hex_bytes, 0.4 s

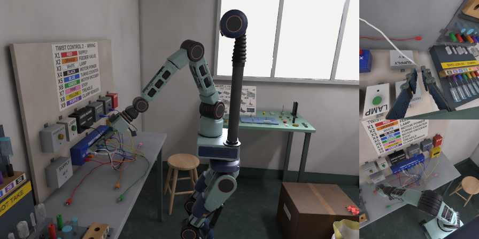R -377 489 1117, -72 64 -28, 35 -1 -94, 15. Base. Camera 744, 1 30 95, 100 -2 0

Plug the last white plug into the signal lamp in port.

8183C66E2A7A808A00FFF800800800
